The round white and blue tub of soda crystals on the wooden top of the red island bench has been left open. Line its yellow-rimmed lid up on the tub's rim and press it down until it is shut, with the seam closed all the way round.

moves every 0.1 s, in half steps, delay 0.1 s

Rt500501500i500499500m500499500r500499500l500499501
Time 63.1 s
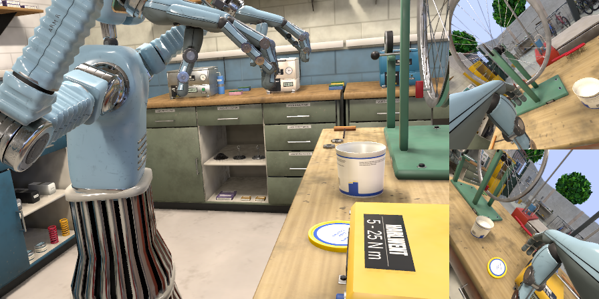C513 R502512417500600500600500503108t516523626i525655627m507655627r489656622l472656603e418524411 L537508528500600500400500497108t516477626i525345627m506345627r489344622l472344603e496470602

R507506501500502500500t500505500i500495500m500495500r500495500l500497502
R523514503498506501500
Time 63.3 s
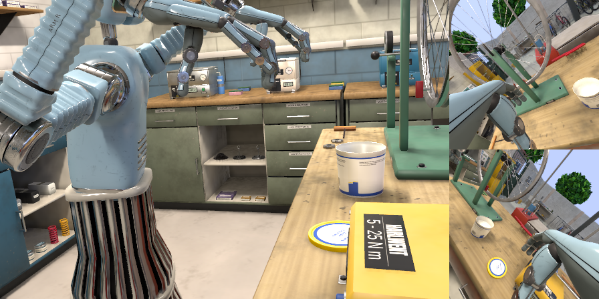C513 R503513417500600500600500503108t516525626i525654627m507654627r489654622l472655604e418524411 L537508528500600500400500496108t516477626i525345627m506345627r489344622l472344603e496470602

R544530504498510501500t500501500i500499500m500499500r500496500l500498502
R564546506497512499500t500504501i500497501m500498500
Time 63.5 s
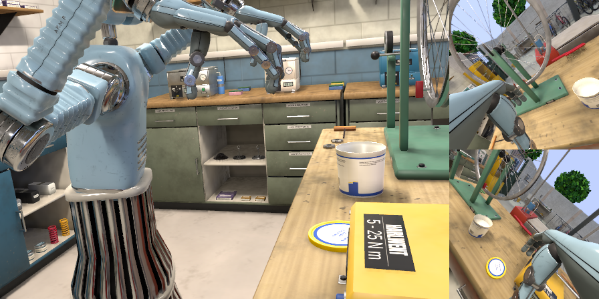C513 R507516417499600499600501499107t516527626i525651627m507651627r489651622l472653605e419523410 L537508528500600500400500497108t516477626i525345627m506345627r489344622l472344603e496470602

R576556507496512500500t500501500i500499500m500499500
R580564507496514500500t500505501i500496501m500498501
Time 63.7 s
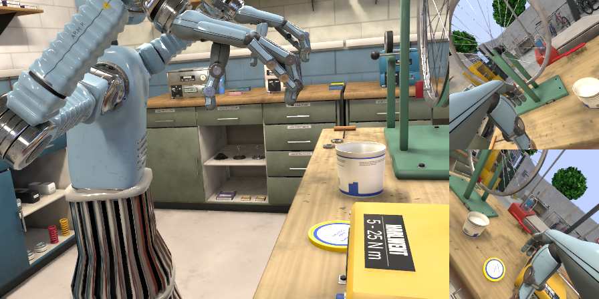C513 R518524418498600498600502493104t516529627i525649628m506650627r489650622l472653606e421522410 L537508528500600500400500497108t516477626i525345627m506345627r489344622l472344603e496470602

R579570505497516499500t500509500i500493501m500496500
R578572506497516497500t500499500i500500499m500499500 L499500503
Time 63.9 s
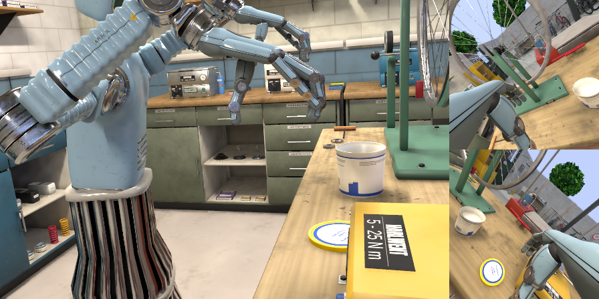C513 R525530418498600497599502488100t516532627i525647628m506649628r489650622l472652606e424519410 L537508528500600500400500497108t516477626i525345627m506345627r489344622l472344603e496470602

R573578506497516497500t500497499i500502499
R567582507497516497500m500502500e535464499
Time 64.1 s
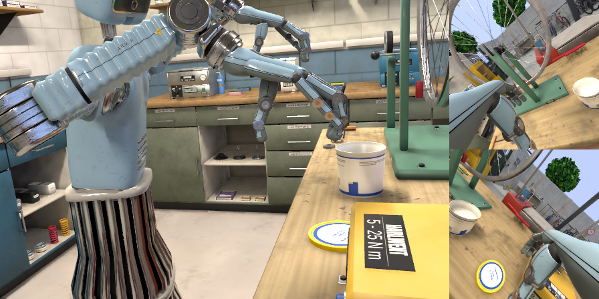C513 R533539419497600496598502482101t516531627i525648628m506648627r489650622l472652606e428516410 L537508528500600500400500497108t516477626i525345627m506345627r489344622l472344603e496470602

R558586507497514497500e536462501
R550592504497510499500
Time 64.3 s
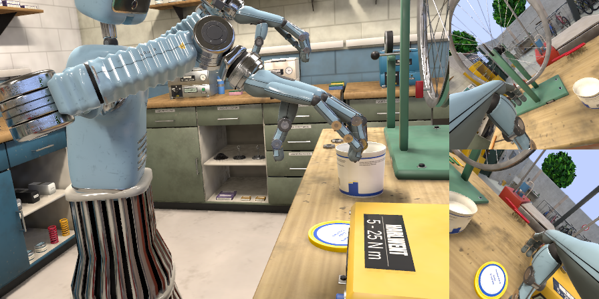C513 R541551420497600494597502476104t516529626i525649627m506649627r489650622l472652606e432511410 L537508528500600500400500497108t516477626i525345627m506345627r489344622l472344603e496470602

R537590503497508499500
R522580501 L500498500
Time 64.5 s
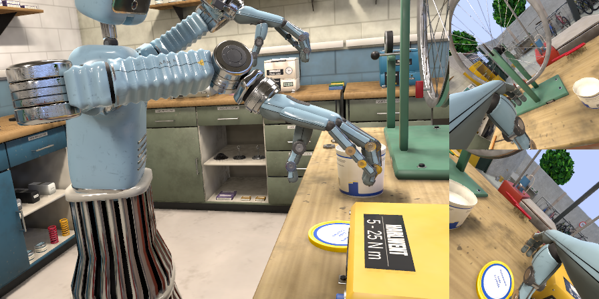C513 R544558420496600493596502473104t516529626i525649627m506649627r489650622l472652606e436508410 L537508528500600500400500497108t516477626i525345627m506345627r489344622l472344603e496470602

R512562501
R505544502501502497500
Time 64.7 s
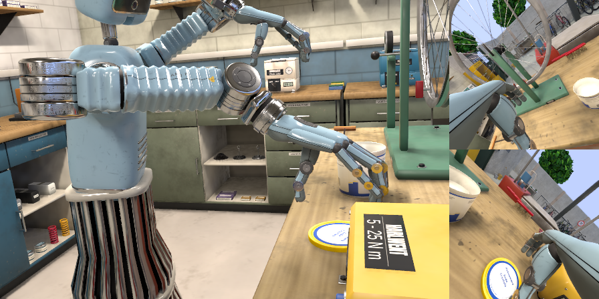C513 R546567420497600493596501473104t516529626i525649627m506649627r489650622l472652606e438510410 L537508528500600500400500497108t516477626i525345627m506345627r489344622l472344603e496470602

R503524501
hold
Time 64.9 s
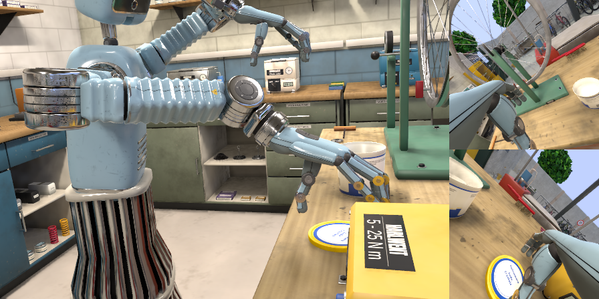C513 R546569420497600493596501472104t516529626i525649627m506649627r489650622l472652606e438513410 L537508528500600500400500497108t516477626i525345627m506345627r489344622l472344603e496470602

R500500500
hold
Ri500502500m500503500r500503500
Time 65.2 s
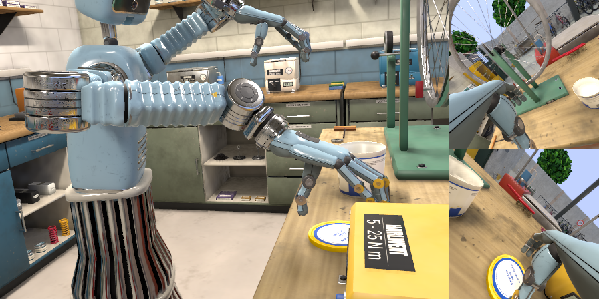C513 R546569420497600493596501472104t516529626i525649627m506649627r489650622l472652606e438513410 L537508528500600500400500497108t516477626i525345627m506345627r489344622l472344603e496470602

Ri500510496m500510498r499508498
Ri500510496m500510498r499508498
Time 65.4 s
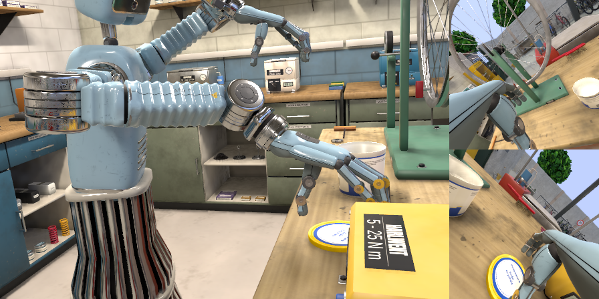C513 R546569420498600493596501472107t516529626i525652627m507653627r488654622l472652606e438513410 L537508528500600500400500497108t516477626i525345627m506345627r489344622l472344603e496470602

Ri500509496m500509498r499507498
Ri500505498m500506499r500506499
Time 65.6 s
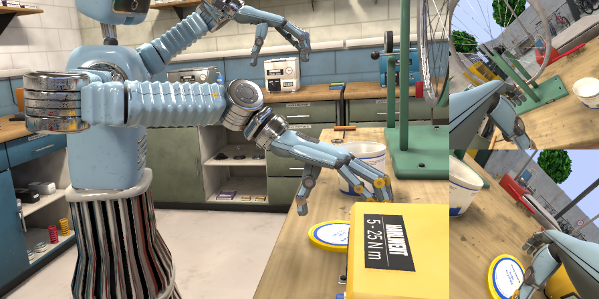C513 R546569420498600494596501472108t516529626i525660623m507661626r488660620l472652606e438513410 L537508528500600500400500497108t516477626i525345627m506345627r489344622l472344603e496470602

Ri500504499m500505500r500505499
Rm500504500r500505499
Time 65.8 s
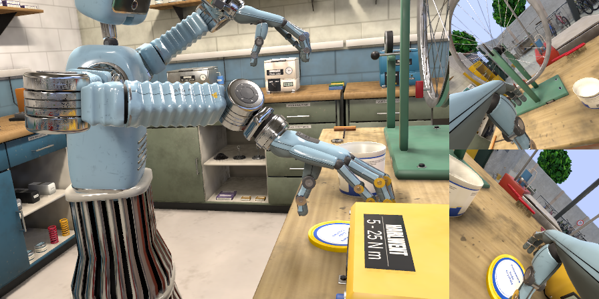C513 R546569420498600494596501472108t516529626i525663623m507665625r488664620l472652606e438513410 L537508528500600500400500497108t516477626i525345627m506345627r489344622l472344603e496470602

Ri501503500m500504500r500505499
Ri501503500m500504500
Ri500503500m500504500r500504499
Ri500504499m500504500
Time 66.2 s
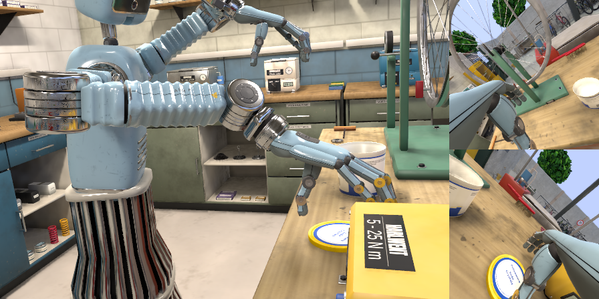C513 R546569420498600494596501472108t516529626i526666623m507668625r488668619l472652606e438513410 L537508528500600500400500497108t516477626i525345627m506345627r489344622l472344603e496470602

Rm500503500
hold
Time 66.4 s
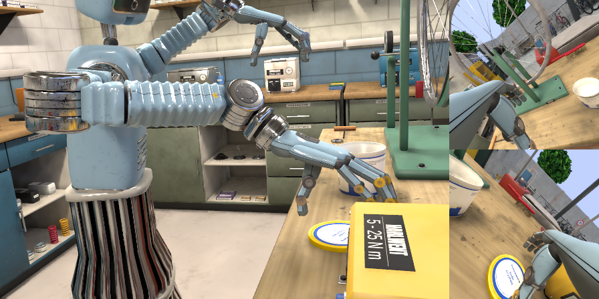C513 R546569420498600494596501472108t516527627i526668622m507671625r488669619l472652606e438513410 L537508528500600500400500497108t516477626i525345627m506345627r489344622l472344603e496470602

hold
R496506502
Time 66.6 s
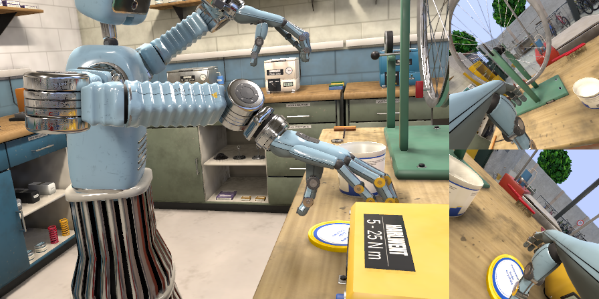C513 R546569420498600494596501472108t516528626i526668622m507671625r488669619l472652606e438513410 L537508528500600500400500497108t516477626i525345627m506345627r489344622l472344603e496470602

R495520502
R495530502
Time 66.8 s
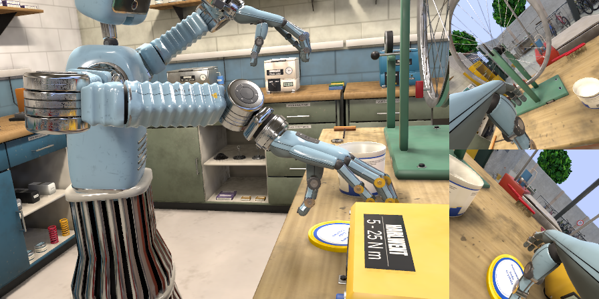C513 R545571420498600493596501472108t516529626i526668622m507671625r488669619l472652606e438514410 L537508528500600500400500497108t516477626i525345627m506345627r489344622l472344603e496470602

R496534502
R496530502
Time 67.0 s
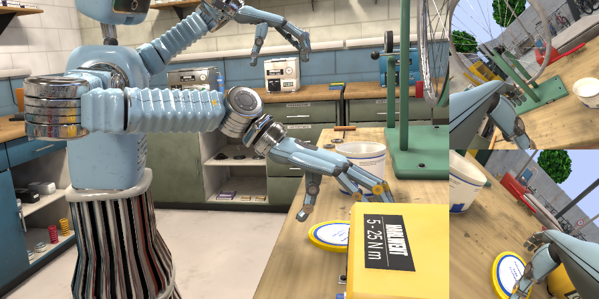C513 R545575420498600494596501472108t516529626i526668622m507671625r488669619l472652606e438517410 L537508528500600500400500497108t516477626i525345627m506345627r489344622l472344603e496470602

R498522501
R498514501
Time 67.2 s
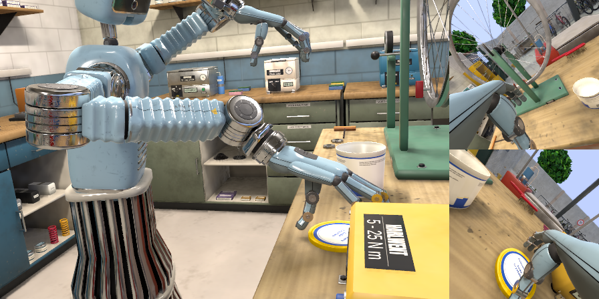C513 R545577420497600494596501472108t516529626i526668622m507671625r488669619l472652606e438520410 L537508528500600500400500497108t516477626i525345627m506345627r489344622l472344603e496470602

hold
hold
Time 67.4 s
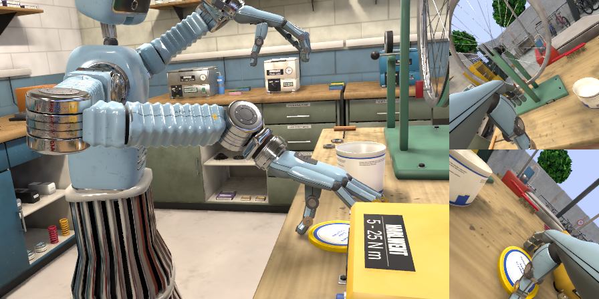C513 R545578420498600493596501472108t516529626i526668622m507671625r488669619l472652606e438520410 L537508528500600500400500497108t516477626i525345627m506345627r489344622l472344603e496470602

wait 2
Ri499490505m500492502
Ri500490505m500490504
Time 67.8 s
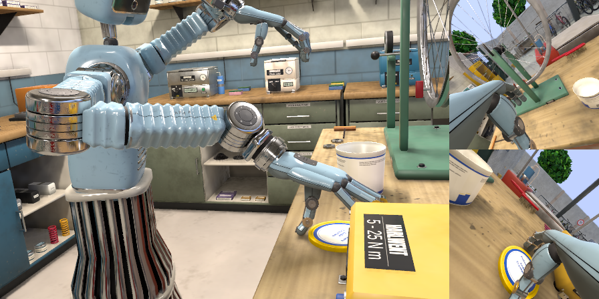C513 R545578420498600494596501472108t516529626i525667623m507670626r488669619l472652606e438520410 L537508528500600500400500497108t516477626i525345627m506345627r489344622l472344603e496470602

Ri500491504m500490503
Ri500494502m500492502
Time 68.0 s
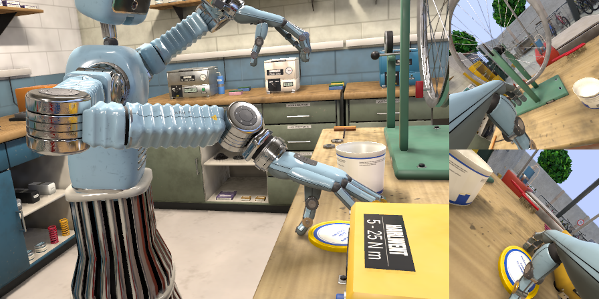C513 R545578420498600493596500472108t516529626i525659626m507663628r488669619l472652606e438520410 L537508528500600500400500497108t516477626i525345627m506345627r489344622l472344603e496470602

Rm500492502
Ri500496501m500491502
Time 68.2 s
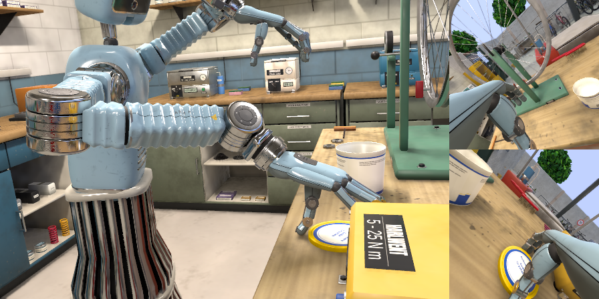C513 R545578420498600493596500472108t516529626i525657627m507660629r488669619l472652606e438520410 L537508528500600500400500497108t516477626i525345627m506345627r489344622l472344603e496470602

Ri500496500m500490502
Rm500491502
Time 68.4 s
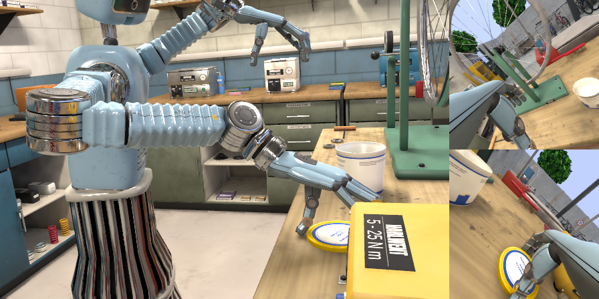C513 R545578420498600493596500472108t516530628i525654627m507655629r488669619l472652606e438520410 L537508528500600500400500497108t516477626i525345627m506345627r489344622l472344603e496470602

Ri500497500m500492501
Ri500496500m500494500
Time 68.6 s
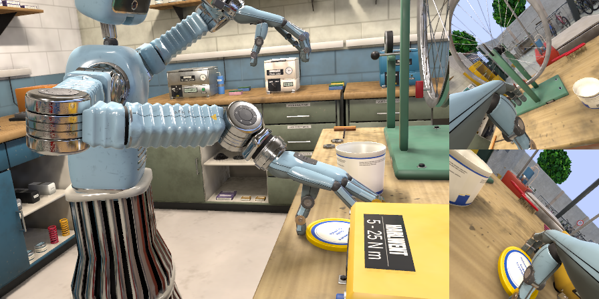C513 R545578420498600493596500472108t516528626i525653627m507653630r488669619l472652606e438520410 L537508528500600500400500497108t516477626i525345627m506345627r489344622l472344603e496470602

Ri499495501m500496500
Ri499494501
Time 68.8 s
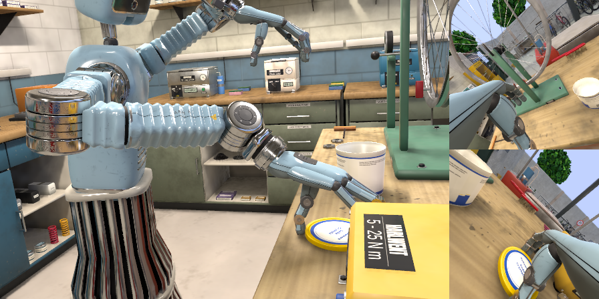C513 R545578420498600493596500472107t516528626i525651627m506652629r488669619l472652606e438520410 L537508528500600500400500497108t516477626i525345627m506345627r489344622l472344603e496470602

R500500500i499493501
R500490500i499492502
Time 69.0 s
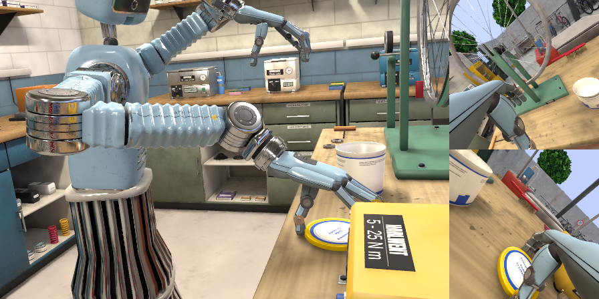C513 R545578420498600493596500472107t516528626i525650627m506652629r488669619l472652606e438520410 L537508528500600500400500497108t516477626i525345627m506345627r489344622l472344603e496470602

R499476503
R502458510i500498501e506462499
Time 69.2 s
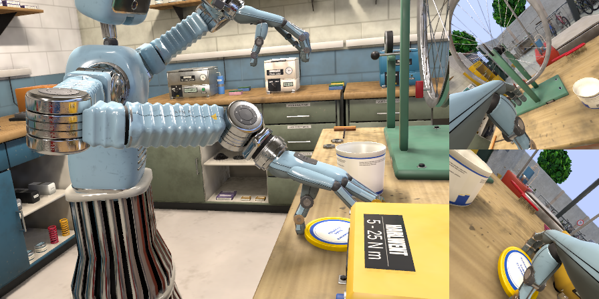C513 R545576420498600493596500472106t516528626i524649627m506651629r488669619l472652606e438518410 L537508528500600500400500497108t516477626i525345627m506345627r489344622l472344603e496470602

R507444516500498500500i501496501m500497500
R517432532i501495502m500496500
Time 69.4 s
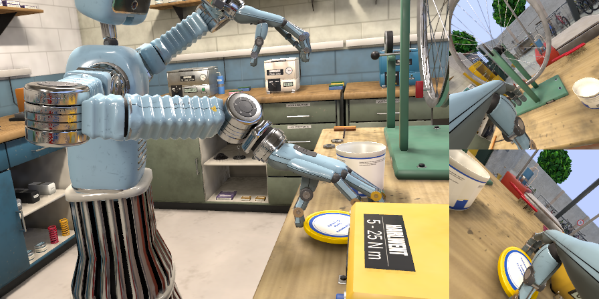C513 R545570422498600493596500473107t516528626i525650627m506651629r488669619l472652606e439513410 L537508528500600500400500497108t516477626i525345627m506345627r489344622l472344603e496470602

R523426546501498497500i501492502
R528430562500498496500i500491502m500496500
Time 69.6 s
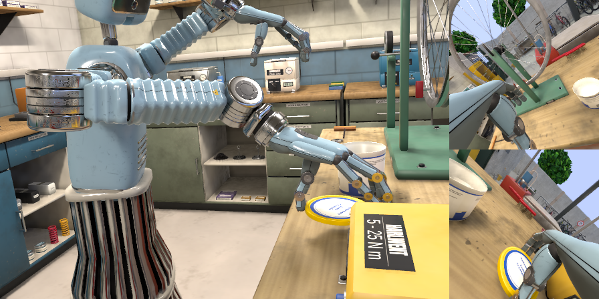C513 R548562427499600494596500473106t516528626i526650627m506651629r488669619l472652606e442511411 L537508528500600500400500497108t516477626i525345627m506345627r489344622l472344603e496470602

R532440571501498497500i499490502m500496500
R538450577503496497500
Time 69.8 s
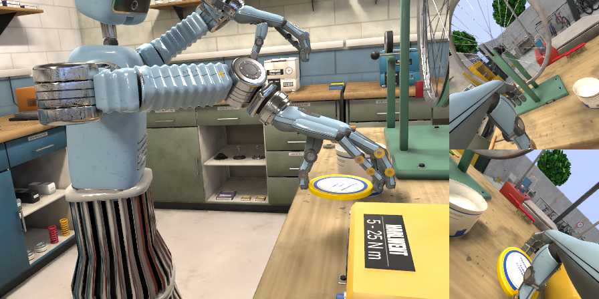C513 R551557433500600494596499474106t516528626i526649627m506650628r488669619l472652606e448512411 L537507528500600500400500497108t516477626i525345627m506345627r489344622l472344603e496470602

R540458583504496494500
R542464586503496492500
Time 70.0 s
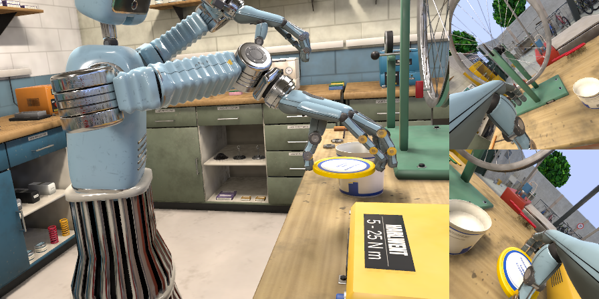C513 R555552441501600495597498475101t516528626i525643628m506648628r488669619l472652606e456517413 L537508528500600500400500496108t516477626i525345627m506345627r489344622l472344603e496470602

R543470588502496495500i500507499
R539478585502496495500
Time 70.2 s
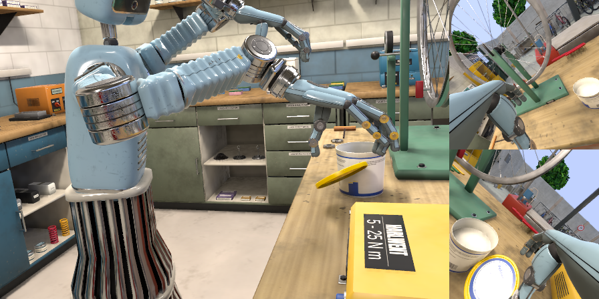C513 R561547453504600496597495476099t516529626i525641629m506647629r488669619l472652606e465521417 L537508528500600500400500497108t516477626i525345627m506345627r489344622l472344603e496470602

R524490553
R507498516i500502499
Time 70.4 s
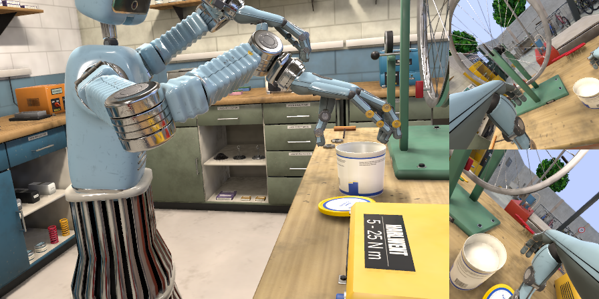C513 R564546461505600496597494477102t516529626i525648628m506647629r488669619l472652606e471524421 L537508528500600500400500496108t516477626i525345627m506345627r489344622l472344603e496470602

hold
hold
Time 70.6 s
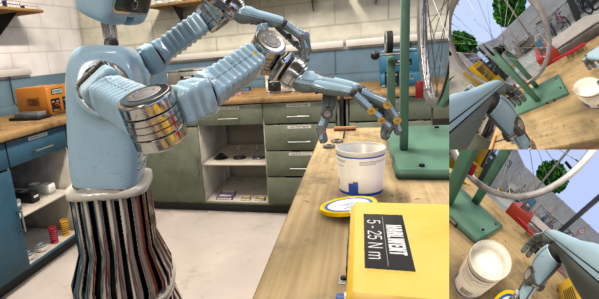C513 R564546460505600496597494477103t516529626i525648627m506647629r488669619l472652606e471524421 L537507528500600500400500497108t516477626i525345627m506345627r489344622l472344603e496470602

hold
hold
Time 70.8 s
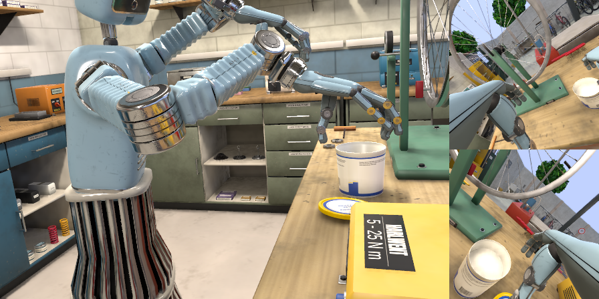C513 R564546460505600496597494477103t516529626i525648627m506647629r488669619l472652606e471524421 L537508528500600500400500497108t516477626i525345627m506345627r489344622l472344603e496470602

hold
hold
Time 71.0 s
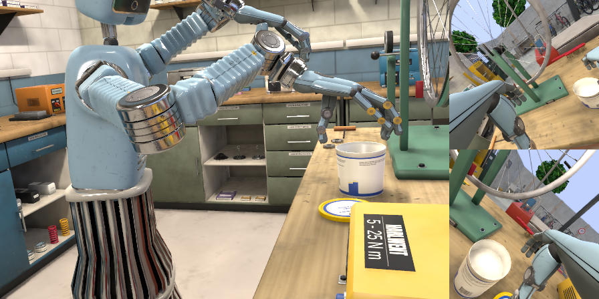C513 R564546460505600497597494477103t516529626i525648627m506647629r488669619l472652606e471524421 L537508528500600500400500497108t516477626i525345627m506345627r489344622l472344603e496470602

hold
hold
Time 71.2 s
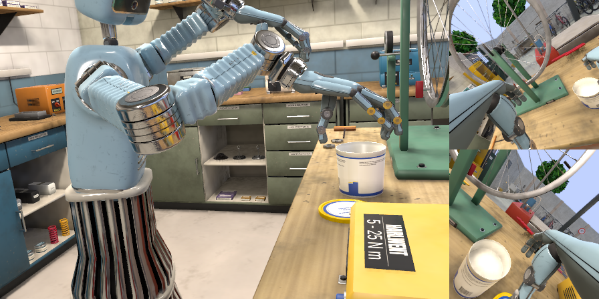C513 R564546460505600497597494477103t516529626i525648627m506647629r488669619l472652606e471524421 L537508528500600500400500497108t516477626i525345627m506345627r489344622l472344603e496470602

R491504491499498503500
R483510477497496503500
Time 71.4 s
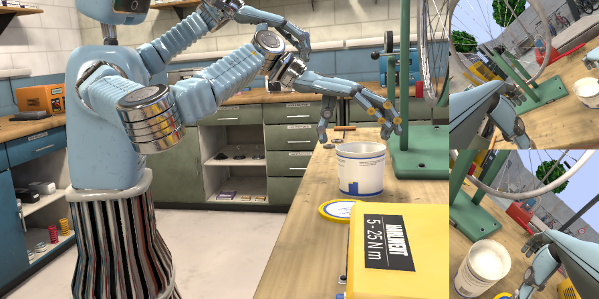C513 R564546460505600496597494478103t516529626i525648627m506647629r488669619l472652606e470524420 L537508528500600500400500497108t516477626i525345627m506345627r489344622l472344603e496470602

R472518458497494503500
R462526447498494505500
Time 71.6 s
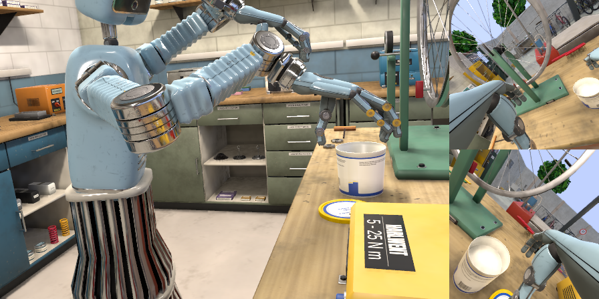C513 R561548455503600495598496480103t516529626i525648627m506647629r488669619l472652606e465522417 L537508528500600500400500497108t516477626i525345627m506345627r489344622l472344603e496470602

R464542450498494505500
R473556464498494505500
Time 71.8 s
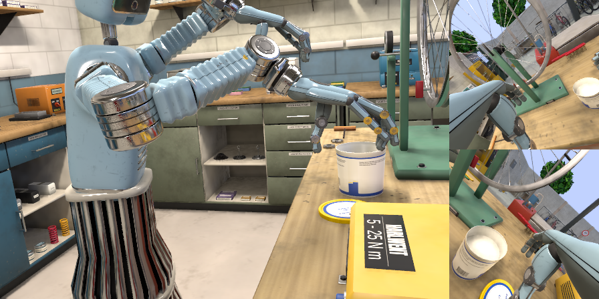C513 R558551450502600495598497482103t516529626i525648627m506647629r488669619l472652606e457520414 L537508528500600500400500497108t516477626i525345627m506345627r489344622l472344603e496470602

R486562480498494505500
R497558493498496505500
